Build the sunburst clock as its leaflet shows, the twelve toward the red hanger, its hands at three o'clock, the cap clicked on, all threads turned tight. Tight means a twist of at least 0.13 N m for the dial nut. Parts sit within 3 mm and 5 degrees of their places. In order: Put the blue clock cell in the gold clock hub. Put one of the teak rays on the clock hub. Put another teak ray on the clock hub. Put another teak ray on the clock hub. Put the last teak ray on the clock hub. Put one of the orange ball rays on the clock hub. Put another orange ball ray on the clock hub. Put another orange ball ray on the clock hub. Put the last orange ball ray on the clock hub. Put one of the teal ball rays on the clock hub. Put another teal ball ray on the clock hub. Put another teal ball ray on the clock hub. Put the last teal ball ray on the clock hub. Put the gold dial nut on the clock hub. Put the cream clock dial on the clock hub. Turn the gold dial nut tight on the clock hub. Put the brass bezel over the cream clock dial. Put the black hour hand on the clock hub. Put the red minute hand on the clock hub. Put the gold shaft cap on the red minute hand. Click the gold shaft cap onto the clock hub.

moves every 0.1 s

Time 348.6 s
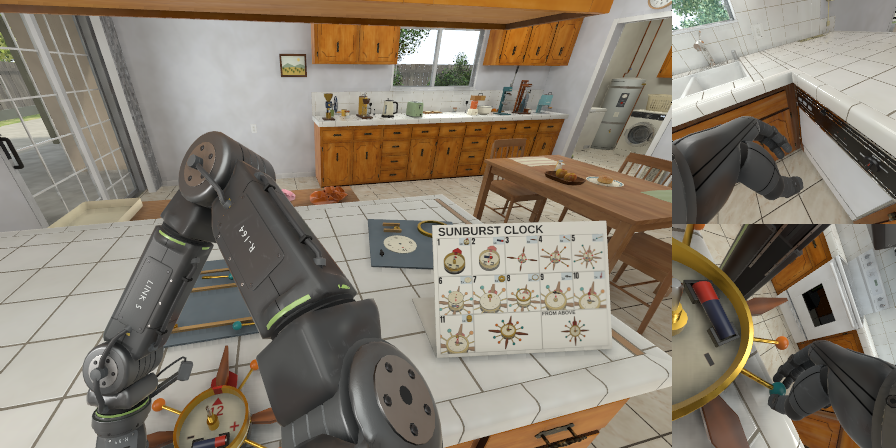C529 R422635295466594503542518411015t513524604i520551606m505553606r492534549l483532545e462531341 L356615208503588548599490513032t513483605i520439605m505438605r492466555l482467550e427575131 E420529

Rt500498500i500502500m500502500
Rt500498500i500502500m500503500
R501500500t500497500i500504500m500503500r500500501
Rt500493500i500510499m500507499l500500502
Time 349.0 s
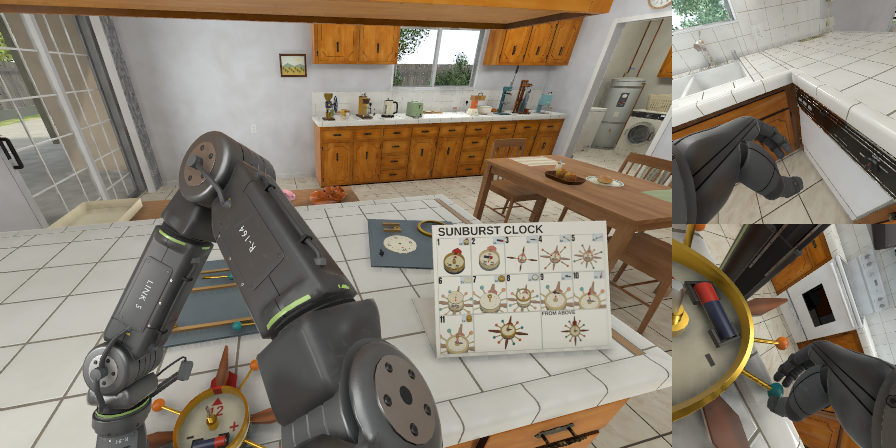C529 R422635295466594503542518411020t513522604i520554606m505556606r492534549l483532545e462531340 L356615208503588548599490513032t513483605i520439605m505438605r492466555l482467550e427575131 E420529

Rt500495500i500508499r500500502
Rm501505500r499500504l500500502
Rl500501503
hold
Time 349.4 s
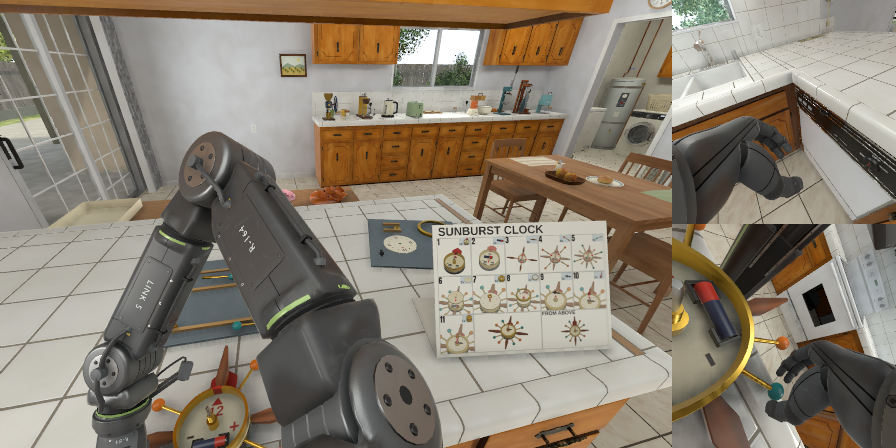C529 R422635295466594503542518411032t513517604i520561605m505562605r492534552l483532548e462531340 L356615208503588548599490513032t513483605i520439605m505438605r492466555l482467550e427576131 E420529

Rr500500502l500501502
R503494500r500500502
R507483499l500500501
R510474498
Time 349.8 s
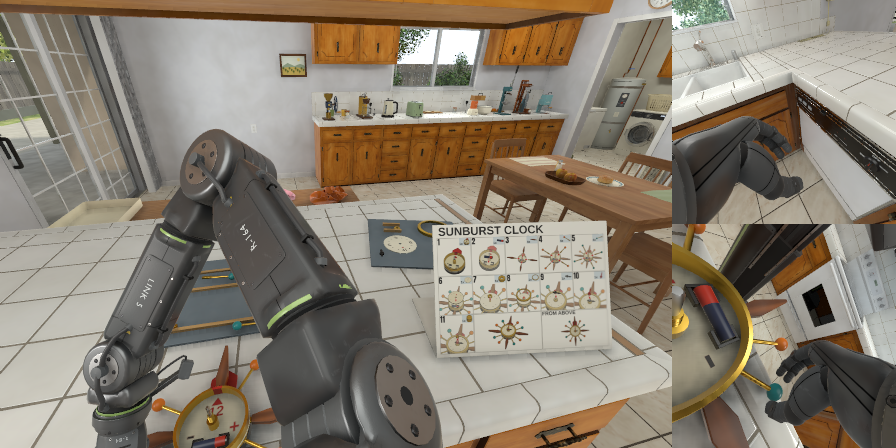C529 R422634295466594503542518411032t513517604i520562605m506562605r491534555l482533550e463530341 L356615208503588548599490513032t513483605i520439605m505438605r492466555l482467550e427575131 E420529

R512469498
R511474498
R507483499
hold
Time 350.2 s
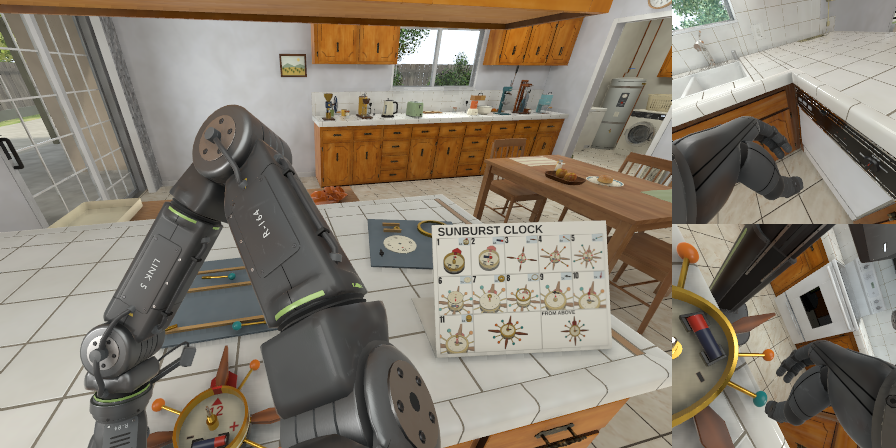C529 R426625295465594503542518411032t513517604i520562605m506562605r491534555l482533550e469523341 L355615208503587548599490513032t513483605i520439605m505438605r492466555l482467550e426576131 E420529

hold
hold
hold
hold
hold
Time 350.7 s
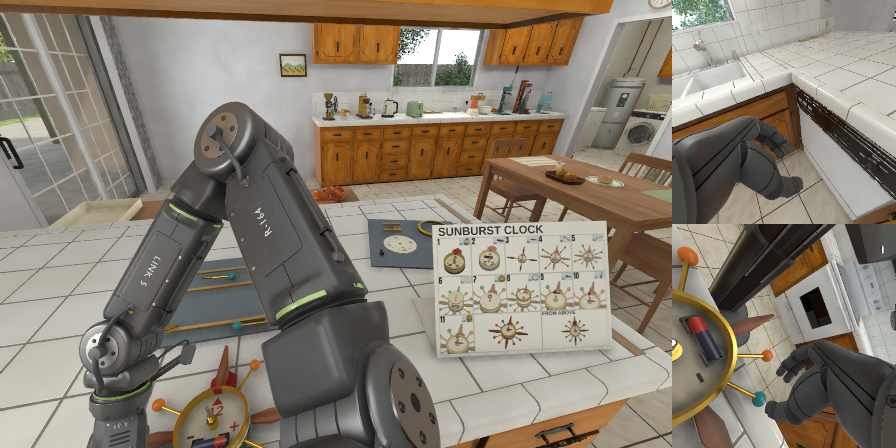C529 R426624295466594503542518411032t513517604i520562605m506562605r491534555l482533550e469523340 L356615208503588548599490513032t513483605i520439605m505438605r492466555l482467550e427576131 E420529

R500499501
R495497506500504502500
R487493515500510504500
R477487529500519507500
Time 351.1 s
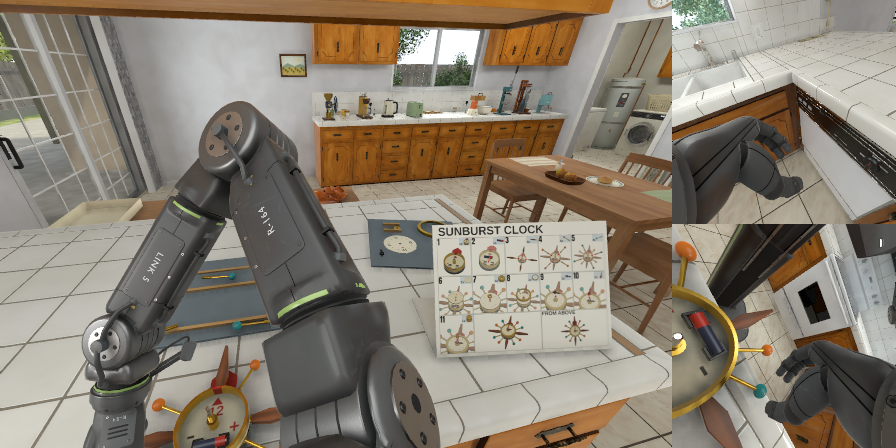C529 R423623298464593505536519409032t513517604i520562605m506562605r491534555l482533550e471523341 L356615208503587548599490513032t513483605i520439605m505438605r492466555l482467550e427576131 E420529

R467479545499529510500
R460471562498538514500e534494510
R457462581497547517500e541495511
R458453600494554521500e549498513
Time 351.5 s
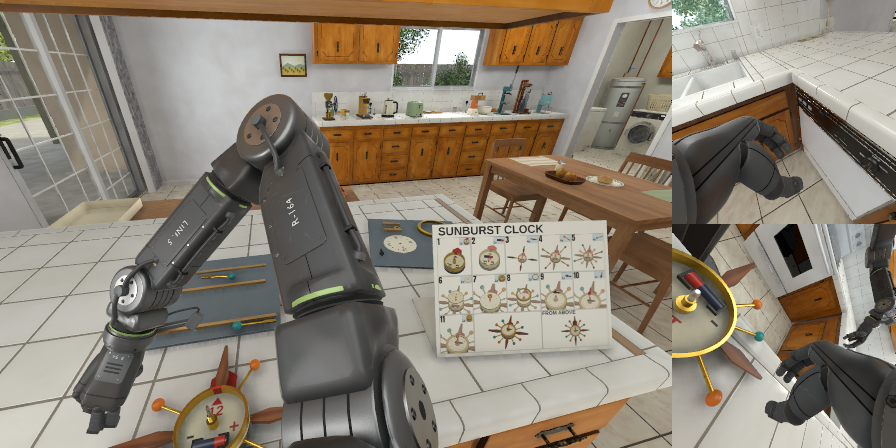C529 R409613319455587520492518402032t513517604i520562605m506562605r491534555l482533550e481521345 L356615208503587548599490513032t513483605i520439605m505438605r492466555l482467550e427575131 E420529

R466447618491561524500e553504514
R479444633487566526500
R497446644483570528500
R516454650479572529500
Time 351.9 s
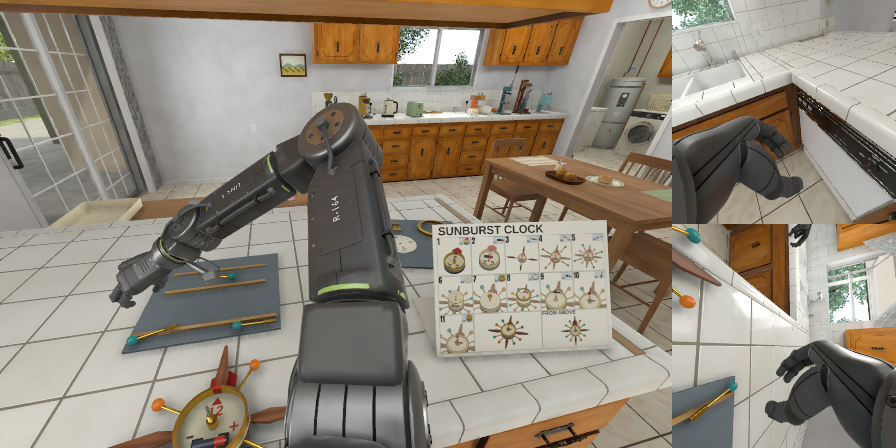C529 R402595362454579540426491433032t513517604i520562605m506562605r491534555l482533550e499524350 L355615207503587548599490513032t513483605i520439605m505438605r492466555l482467550e427575130 E420529

R534469648474573529500
R548488640471572529500
R557509626467570527500e530552513
R558528607465566525500e519557512
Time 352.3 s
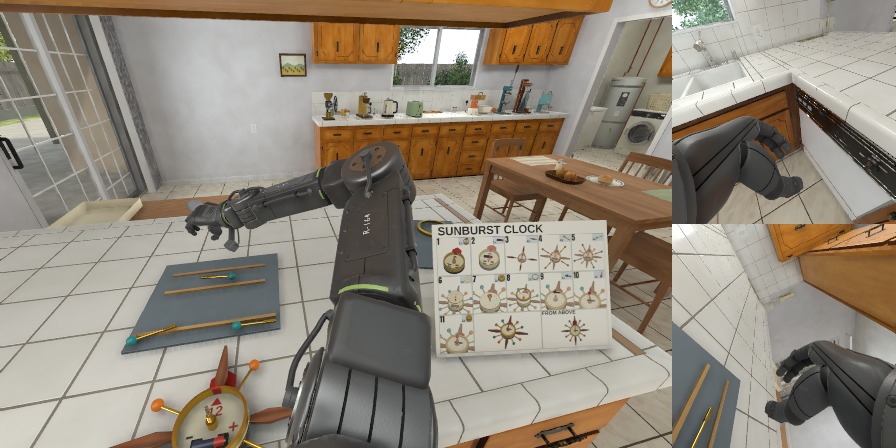C529 R416592408464582545412454513032t513517604i520562605m506562605r491534555l482533550e514537354 L355615207503588548599490513032t513483605i520439605m505438605r492466555l482467550e426576130 E420529

R553545586464562523500e506558511
R543556564464556520500e495556510
R529559544465551517500e483550507
R516556527466545514500
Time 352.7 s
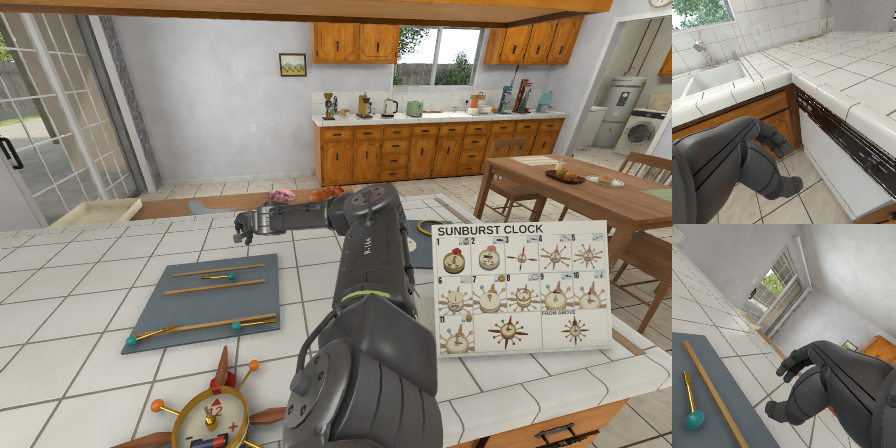C529 R429609429468590529451459577032t513517604i520562605m506562605r491534555l482533550e514555357 L355615207503588548599490513032t513483605i520439605m505438605r492466555l482467550e426575130 E420529

R504550514469539512500
R496540505472533510500e467527502 Le498500501
R490530499476528508500e465519502
R485518496480524506500e465511500
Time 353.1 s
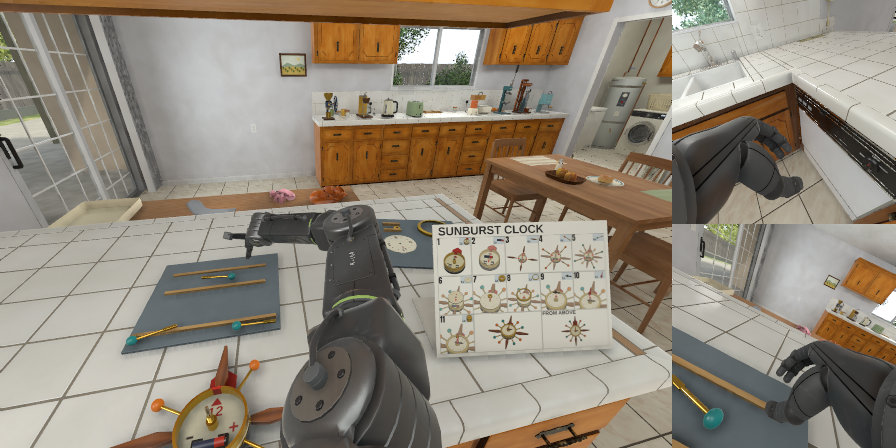C529 R428623431466593511487484598032t513517604i520562605m506562605r491534555l482533550e505565358 L355615207503588548599490513032t513483605i520439605m505438605r492466555l482467550e426575130 E420529

R483510494483520505500e468506499
R485504494487515504500e473503499
R488500494491511503500e478501500
R493498496494508501500
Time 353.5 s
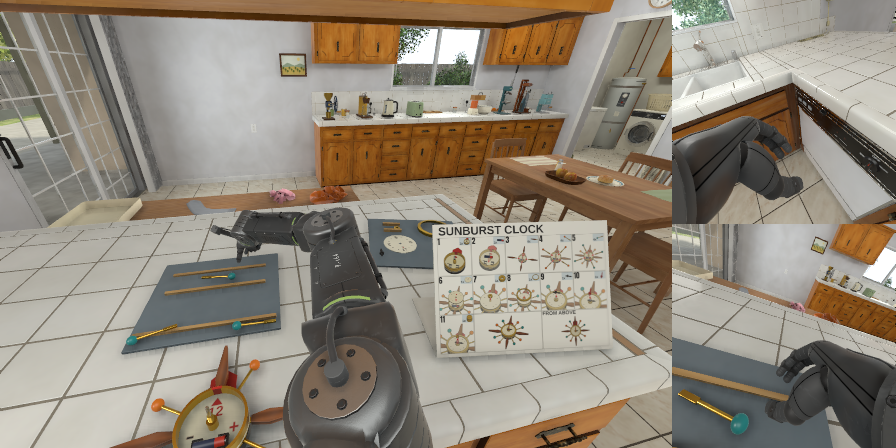C529 R423625429463593503505498600032t513517604i520562605m506562605r491534555l482533550e497566358 L355615207503588548599490513032t513483605i520439605m505438605r492466555l482467550e427575130 E420529

hold
R499498498
hold
hold
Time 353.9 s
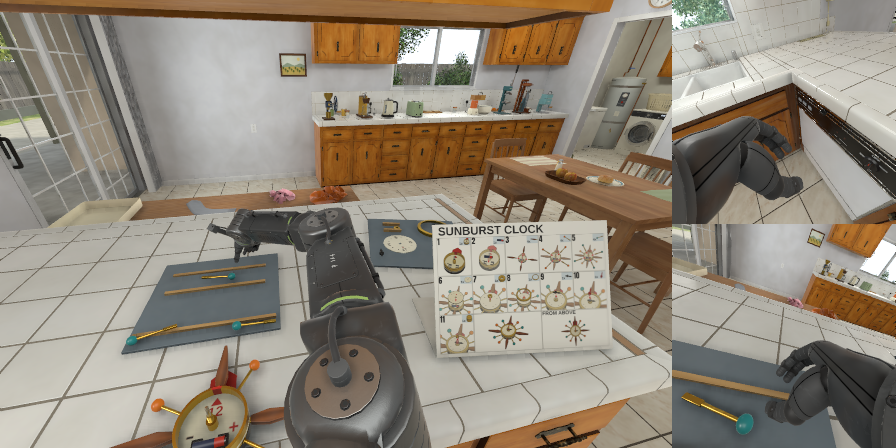C529 R422625429463593503508500600032t513517604i520562605m506562605r491534555l482533550e495566358 L355615207503588548599490513032t513483605i520439605m505438605r492466555l482467550e426575130 E420529

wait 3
R501498498
hold
hold
R501498498
hold
hold
R497506489500500501500
R493514479
